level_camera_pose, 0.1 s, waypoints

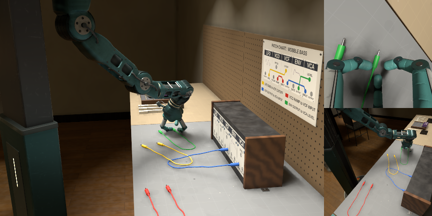R 54 561 1624, 13 87 47, 95 -24 20, 28, tips 0 -22 137, 20 11 137, -19 11 137. Base. Camera 576, -1 27 96, 100 2 0
R514640656513587547595476520028t500500500i500500500m500500500 B500500500

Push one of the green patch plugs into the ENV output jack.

R513643657512587547595476520027
